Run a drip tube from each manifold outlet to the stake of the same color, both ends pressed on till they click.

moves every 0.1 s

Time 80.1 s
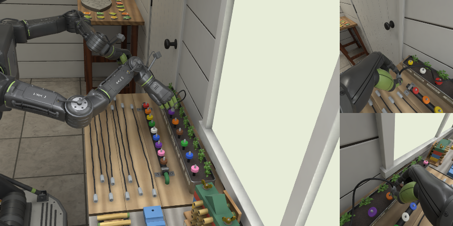C532 R519696579545582536565498424002t515535624i516558625m507545563r490542556l478542550e438674517 L475688630557581489476503403003t515466624i517442626m507454562r490457556l478458551e401653675

R509518503509504497500e498509504 L506516501495497493500e500519501
R503508500504502498500 L502508501e500513500
hold
hold
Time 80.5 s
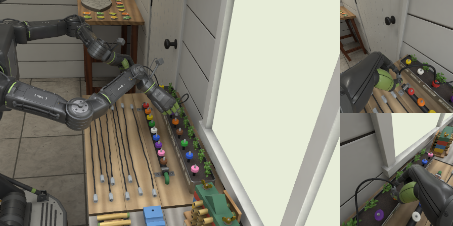C532 R522701580549577541561503421002t515535624i516558625m507545563r490542556l478542550e437677518 L477693630562577487479500402003t515466624i517442626m507454562r490457556l478458551e401658676

hold
R499499499
hold
R499499498
R499498499
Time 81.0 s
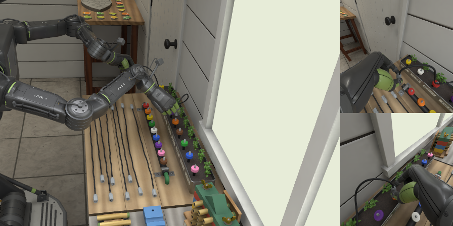C532 R522701579549577540561502421002t515535624i516558625m507545563r490542556l478542550e437677518 L477693630562577487479500402003t515466624i517442626m507454562r490457556l478458551e401658676

hold
hold
R497490499 L498488504
R495481499 L496476510
R494471499 L494464515t502492498
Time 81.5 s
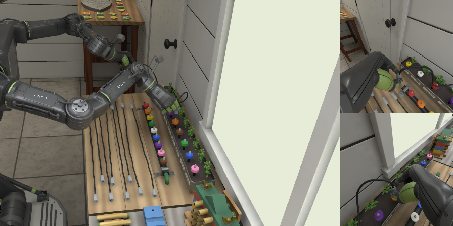C532 R521698579549577540561502421002t515535624i516558625m507545563r490542556l478542550e437675518 L477689631562577487479500402003t515466624i517442626m507454562r490457556l478458551e400656677

R493466499t503518493r500501500 L493457518e490479510
R493465499 L494456519e489478510
R493470499 L494461517e490481508
R495477499 L496470513500499500500
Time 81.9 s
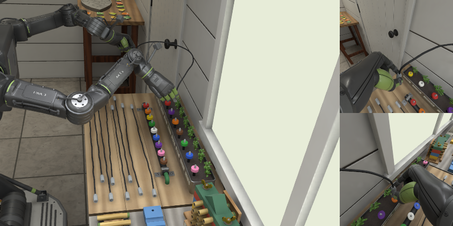C532 R518683579549577540562502421001t515535624i516558625m507545563r490543556l478542550e438670517 L474670640562577487479500402003t516466624i516441626m507454562r490457556l478458551e395647682

R497484499 L497479508
R498492499 L498490503
R499496499
hold
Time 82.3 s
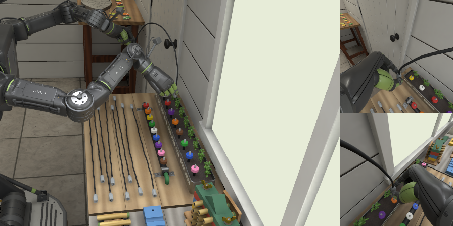C532 R518680579549577540562502421001t515535624i516558625m507545563r490543556l478542550e439668517 L474665642562577487480500402003t516466624i516441626m507454562r490457556l478458551e394645683

hold
hold
hold
hold
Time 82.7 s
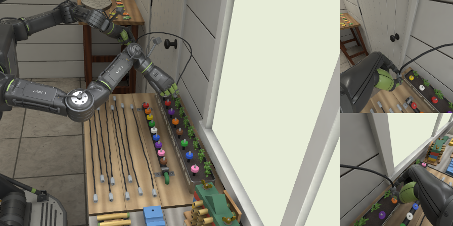C532 R518679579549577540562502421001t515535624i516558625m507545563r490543556l478542550e439668517 L474665642562577487480500402003t516466624i516441626m507454562r490457556l478458551e394645683

L499499498
hold
hold
hold
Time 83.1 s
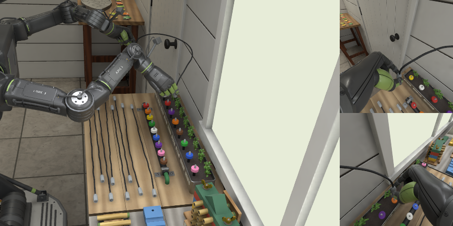C532 R518679579549577540562502421001t515535624i516558625m507545563r490543556l478542550e439668517 L474665642562577487480500402003t516466624i516441626m507454562r490457556l478458551e394645683

hold
hold
hold
R500507500 L500509495
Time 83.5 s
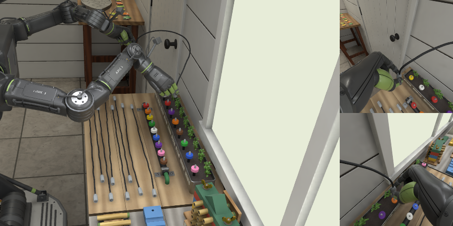C532 R518679579549577540562502421001t515535624i516558625m507545563r490543556l478542550e439668517 L474665642562577487480500402003t516466624i516441626m507454562r490457556l478458551e394645683

R502517500 L502521489
R504527500501500499500e498512498 L504534484
R505532500e497514498 L504541481
R504531500501500499500e497515500 L504542480
